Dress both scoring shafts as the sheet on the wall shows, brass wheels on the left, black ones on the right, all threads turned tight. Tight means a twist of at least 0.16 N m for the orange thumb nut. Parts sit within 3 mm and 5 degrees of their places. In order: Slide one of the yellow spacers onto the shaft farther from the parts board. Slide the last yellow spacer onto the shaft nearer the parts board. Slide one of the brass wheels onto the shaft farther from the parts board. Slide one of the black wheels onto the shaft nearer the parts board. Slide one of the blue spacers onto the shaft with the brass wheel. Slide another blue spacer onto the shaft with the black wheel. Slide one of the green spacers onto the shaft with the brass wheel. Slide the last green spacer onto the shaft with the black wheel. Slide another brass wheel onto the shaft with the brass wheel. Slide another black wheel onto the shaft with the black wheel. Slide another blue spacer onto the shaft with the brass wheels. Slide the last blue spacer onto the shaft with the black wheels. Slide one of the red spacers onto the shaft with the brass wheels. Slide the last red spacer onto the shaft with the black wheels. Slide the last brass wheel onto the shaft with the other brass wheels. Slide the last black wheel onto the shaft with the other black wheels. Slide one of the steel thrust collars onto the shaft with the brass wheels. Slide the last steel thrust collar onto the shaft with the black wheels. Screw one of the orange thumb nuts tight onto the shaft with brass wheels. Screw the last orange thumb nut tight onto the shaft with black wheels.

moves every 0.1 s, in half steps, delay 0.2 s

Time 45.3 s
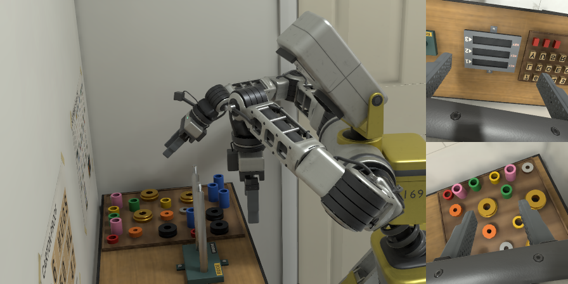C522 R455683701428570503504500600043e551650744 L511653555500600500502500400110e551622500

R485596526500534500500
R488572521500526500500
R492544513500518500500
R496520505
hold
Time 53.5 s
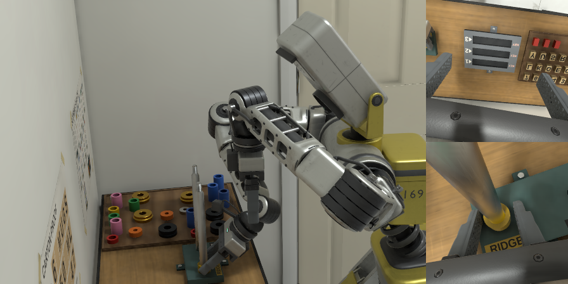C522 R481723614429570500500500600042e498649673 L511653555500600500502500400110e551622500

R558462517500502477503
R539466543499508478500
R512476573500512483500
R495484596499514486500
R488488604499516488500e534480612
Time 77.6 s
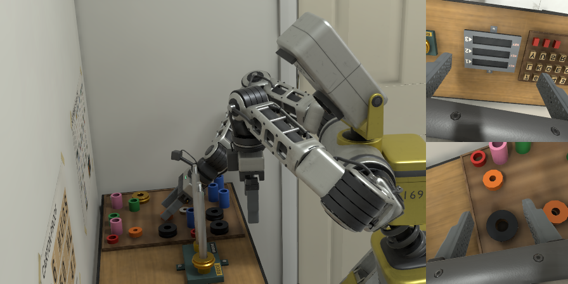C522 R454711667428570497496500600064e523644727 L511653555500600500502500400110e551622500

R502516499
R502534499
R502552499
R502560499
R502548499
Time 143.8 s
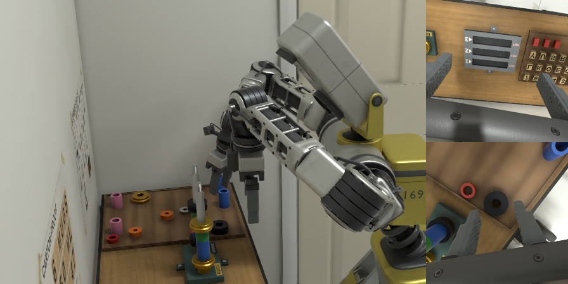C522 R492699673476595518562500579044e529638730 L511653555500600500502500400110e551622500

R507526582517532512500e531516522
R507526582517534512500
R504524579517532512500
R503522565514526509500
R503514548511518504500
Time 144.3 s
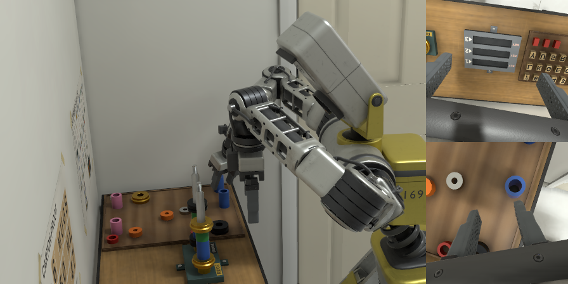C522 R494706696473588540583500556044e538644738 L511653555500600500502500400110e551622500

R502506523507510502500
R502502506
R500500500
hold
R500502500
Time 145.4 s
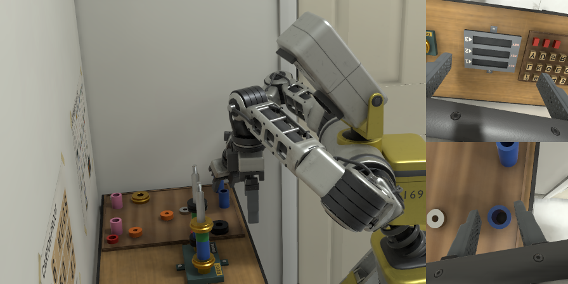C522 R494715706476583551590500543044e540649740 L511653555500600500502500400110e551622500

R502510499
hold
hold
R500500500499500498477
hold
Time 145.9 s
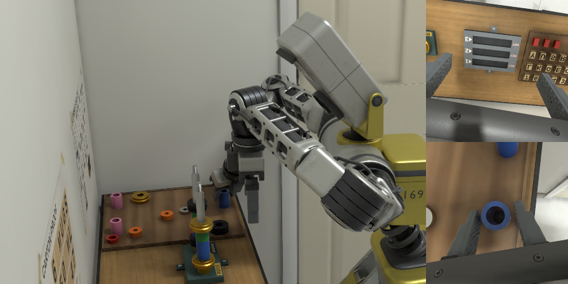C522 R495721706476583551590500543044e538651739 L511653555500600500502500400110e551622500

hold
hold
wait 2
R500480500e503486500
R499458498
R499428496500498500500
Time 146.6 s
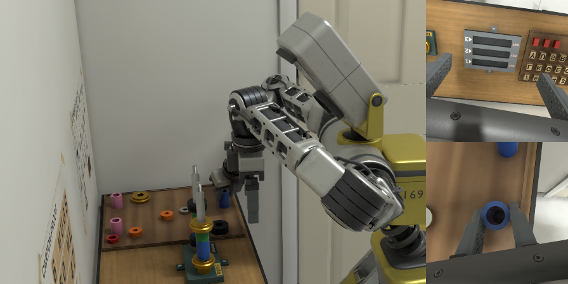C522 R495721706476583550590499543031e538651739 L511653555500600500502500400110e551622500

R498406491500494500500
R492396473500484500500
R487400452500474500500
R484404442503468500500e481450482
R483406438502466499500e482444479
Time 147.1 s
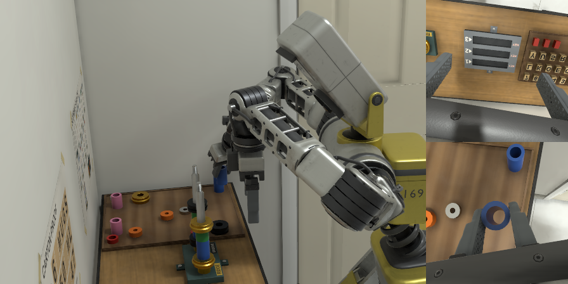C522 R493698702471583548586500551031e542645740 L511653555500600500502500400110e551622500

R483406438500464500500e485446474
R482406436500464500500
R482406436500464500500
R483408433500464500500
R484418425498464501500
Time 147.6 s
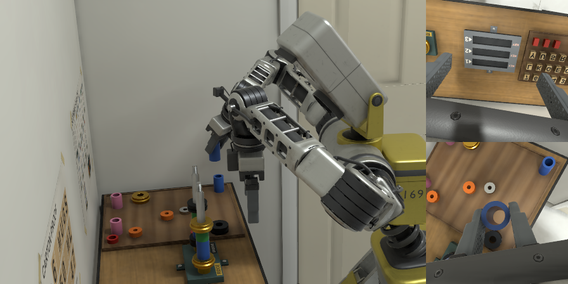C522 R489672685458583536565499576031e537631733 L511653555500600500502500400110e551622500

R484430415498466501500
R486454401500468500500e467454442
R487476390500470500500e461458431
R488490387500472500500e458468427
R489500386498472501500e457478425
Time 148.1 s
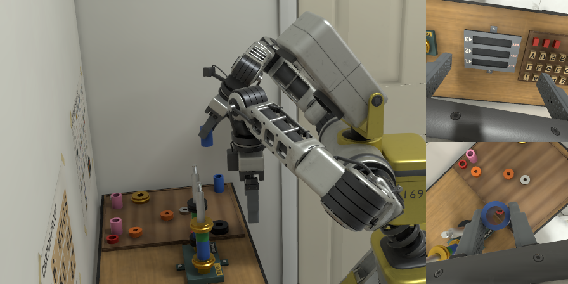C522 R485654661448583521537499593031e530618721 L511653555500600500502500400110e551622500

R491504384498474501500e460482423
R491504384498474501500e462486419
R491504387500474500500e467492420
R491506394500476500500e473496423
R492504419498482501500
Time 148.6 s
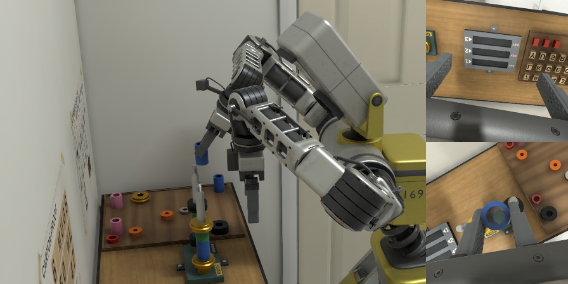C522 R482654630445583508513499599031e519612700 L511653555500600500502500400110e551622500

R495500446498488501500
R498500477
hold
hold
hold
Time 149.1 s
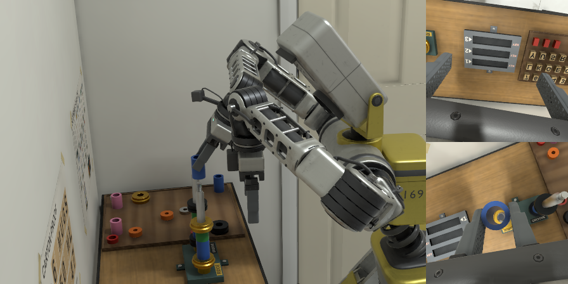C522 R481654614444583501500499600031e514611685 L511653555500600500502500400110e551622500

R500500500
hold
R500508500
R498522501
R498536501
R500546500
R500558500
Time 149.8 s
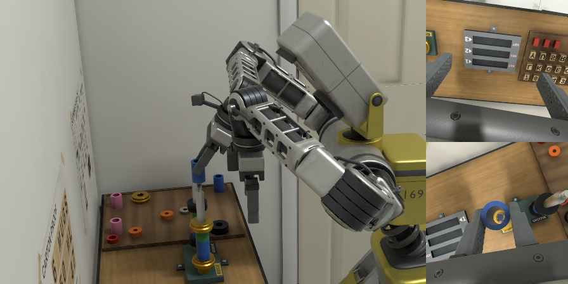C522 R481658614444583501501499600031e514612685 L511653555500600500502500400110e551622500

R500570500
R500576500
R500576500
R500564500
R500542500e493512498
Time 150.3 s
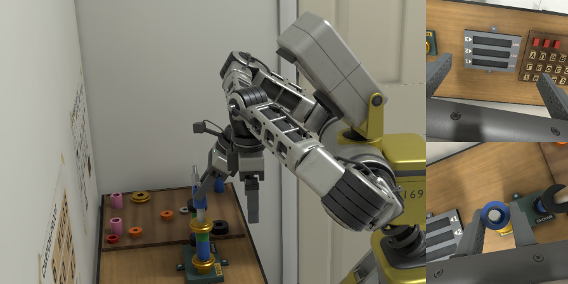C522 R481676614444583501501499600031e509618685 L511653555500600500502500400110e551622500

R500520500
R500506500
hold
hold
R500500500500500500511
hold
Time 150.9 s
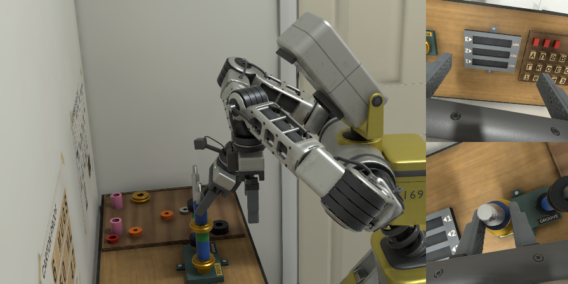C522 R481684614444583501501500600031e507622684 L511653555500600500502500400110e551622500

hold
hold
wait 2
R513492500
R530482500
R549470506
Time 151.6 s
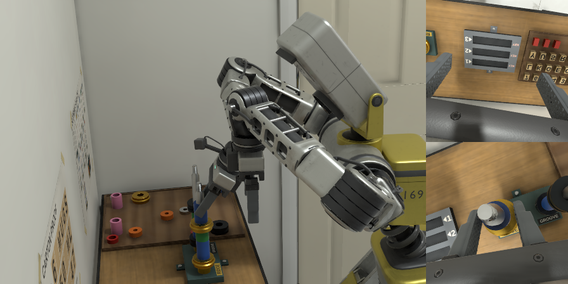C522 R481683614444583501501500600042e507622684 L511653555500600500502500400110e551622500

R558462514500502500503
R541470539500510500500
R516484568500516503500
R497496592500522503500
R489504603501528504500e525502574
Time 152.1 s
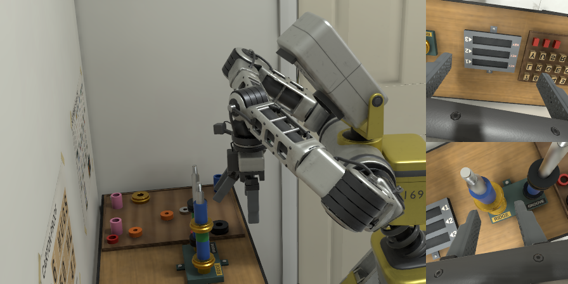C522 R492676620444582503505500600045e511617686 L511653555500600500502500400110e551622500

R487516600502532503500e523506560
R487524590502536503500e515512546
R489532578504536505500e505516534
R492538573504536505500e501518522
R495538574504538505500e502518523
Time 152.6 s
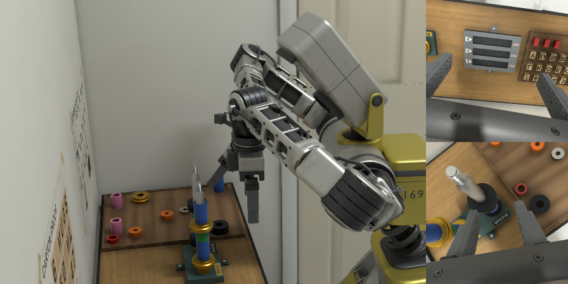C522 R489679646444580520533500594045e516618704 L511653555500600500502500400110e551622500

R496538578504538505500e504522529
R499536588504536505500e513526540
R500534597504536505500e522528553
R502532603504536505500e530530557
R502530603504534502500e536532558
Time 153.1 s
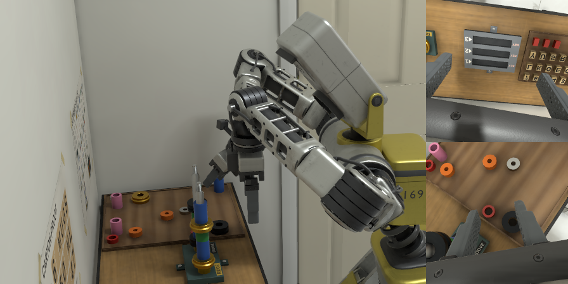C522 R488690668450577541563500577045e518624713 L511653555500600500502500400110e551622500

R505530604504534502500e540532557
R505530604505534504500e542534553
R505530604505534504500e544536549
R503530605505534504500e548532544
R503530605504534502500
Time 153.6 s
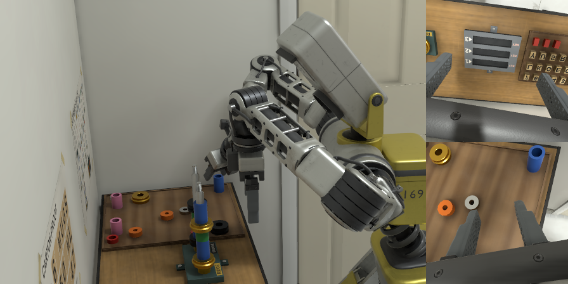C522 R489698696464574557585500553045e528633728 L511653555500600500502500400110e551622500

R504530602506534501500
R503530600506534501500e537544530
R503528595506532501500e534546525
R504520572504524502500e528532517
R501512544504514502500e518520511
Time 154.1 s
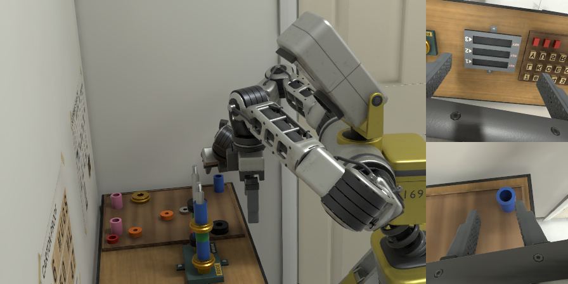C522 R490707724484571569597499523045e541644739 L511653555500600500502500400110e551622500

R500504520e508510504
R500502507500502500500
hold
hold
hold
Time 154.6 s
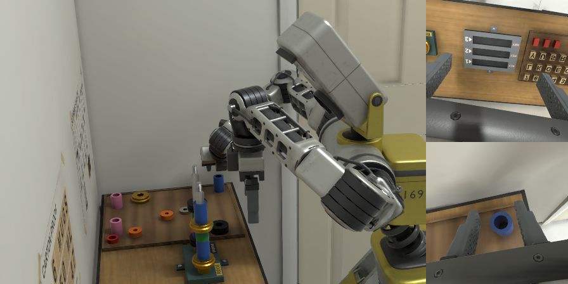C522 R491709733491570571599500513045e545649742 L511653555500600500502500400110e551622500

hold
R499512498
R499526498
R502542499
R502550499e488520497
R502540499e490520497
R500522500
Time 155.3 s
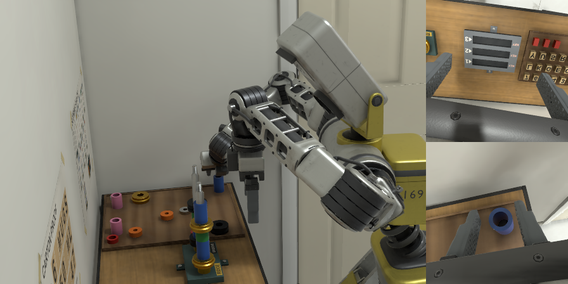C522 R491714733490569571599500514045e543650741 L511653555500600500502500400110e551622500

R500508500
R500504500
hold
R500500500500500500476
hold
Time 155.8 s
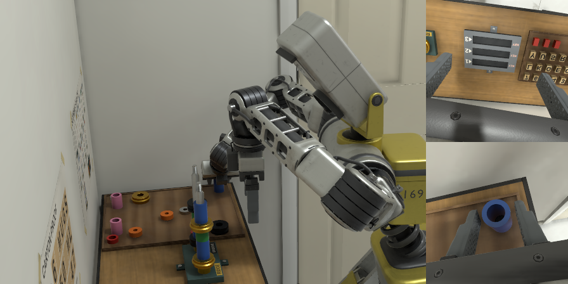C522 R491720733490569571599500514045e542653741 L511653555500600500502500400110e551622500

hold
hold
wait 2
R500484500
R500464500
R500436497
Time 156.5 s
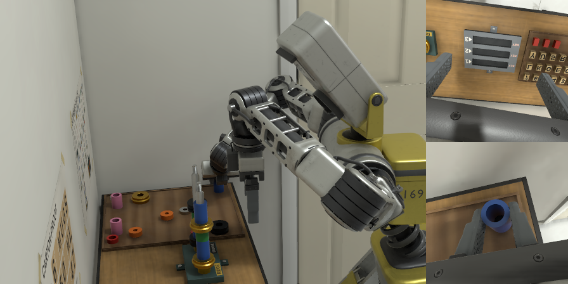C522 R491720733490570571599500514031e542653741 L511653555500600500502500400110e551622500

R498414491500496500500
R495414466500486500500
R490424440502476499500
R487434422503470500500e470468483
R485440414500466500500e466460478
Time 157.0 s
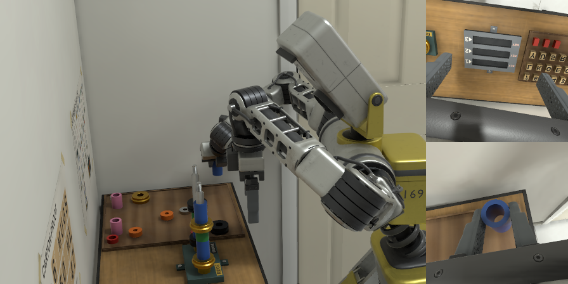C522 R490703730487570570598500518031e546649742 L511653555500600500502500400110e551622500

R486442411500464500500
R486442411500464500500
R487442410500464500500e466442465
R487442410500464500500e474420455
R486442411500464500500e479428456
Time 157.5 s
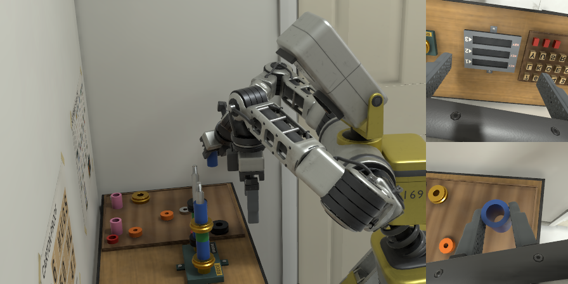C522 R487686706465569563588500548031e537640736 L511653555500600500502500400110e551622500

R486442411499464498500e485436456
R485442409499464498500e489438456
R486442408498464501500e492446456
R487442410500464500500e492458459
R486442411500464500500e491466462
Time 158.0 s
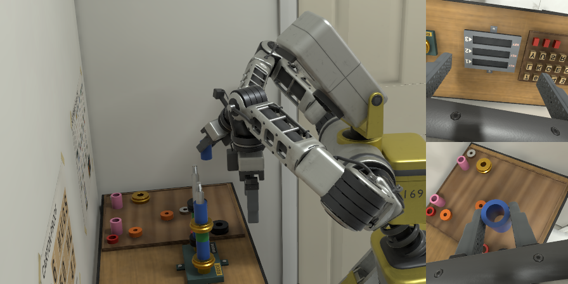C522 R483670682446569548566499575031e531620724 L511653555500600500502500400110e551622500

R486444408498464501500e489470461
R487450405498464501500e487474460
R485468404500466500500e480478453
R485488406500470500500e475486449
R491500427500480500500
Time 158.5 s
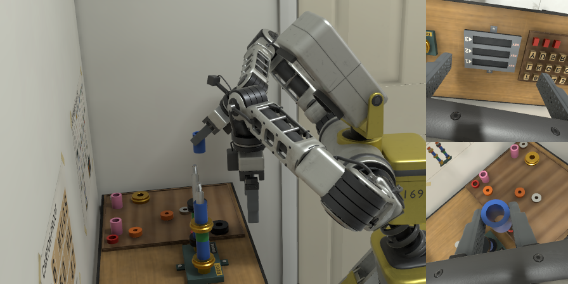C522 R480655656433569527538500593031e528611712 L511653555500600500502500400110e551622500

R494504455500488500500
R496502478498494501500
hold
hold
hold
